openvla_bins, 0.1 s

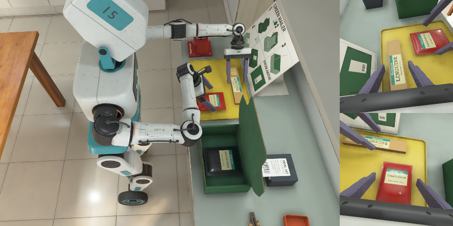R 212 -76 1376, 56 42 72, 4 85 -53, 128. L 351 -170 1427, 5 95 31, -100 5 1, 73. Base. Camera 1179, -4 -53 -85

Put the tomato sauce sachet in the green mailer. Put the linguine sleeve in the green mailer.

128 131 133 128 128 128 254 128 131 133 128 128 128 145 128 128 128
